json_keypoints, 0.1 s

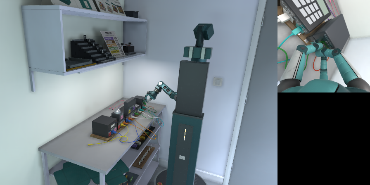R 229 510 960, 0 75 -66, 89 29 34, 12, tips 0 -12 151, -15 -9 135, -12 7 151. Base. Camera -1652 -197 1671, 88 37 -30, 39 -92 4
{"arm": {"points": [228.4, 419.9, 1038.9, 214.6, 505.3, 954.2, 243.2, 514.7, 965.1], "thumb": [0.0, -12.2, 151.3], "index": [-15.1, -8.7, 134.5], "middle": [-11.6, 6.7, 151.3]}, "base": [0.0, 0.0, 0.000]}

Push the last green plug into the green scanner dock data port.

{"arm": {"points": [227.6, 425.4, 1040.2, 210.4, 510.3, 954.8, 246.0, 521.9, 968.4], "thumb": [0.0, 13.6, 133.5], "index": [-15.4, -9.4, 133.6], "middle": [20.2, -11.2, 125.0]}}
